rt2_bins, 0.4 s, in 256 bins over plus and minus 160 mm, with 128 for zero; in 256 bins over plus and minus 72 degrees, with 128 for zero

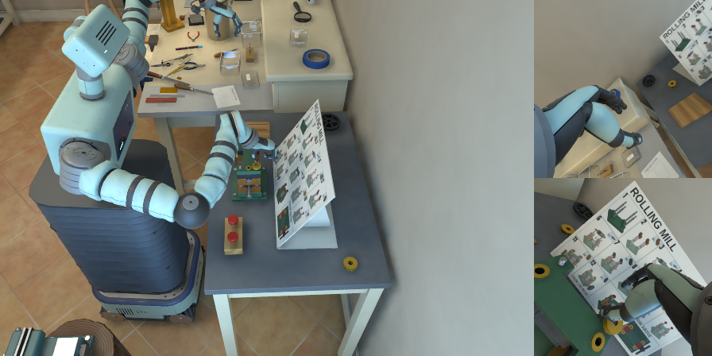R 545 -9 167, 0 -1 -100, 97 24 0, 30, tips 22 11 105, 13 72 105, 5 36 62. L 397 393 383, 0 0 -100, -98 -18 0, 48, tips 13 -9 104, 17 -69 106, 4 -70 105. Base. Camera 585 -910 1113, -3 66 -75, 100 4 0

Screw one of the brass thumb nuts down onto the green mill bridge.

0 136 130 129 128 128 128 139 120 123 128 128 128 128 128 128 128 128 128 128 128 128 128 102 128 128 128 128 128 128 128 128 128 128 128 128
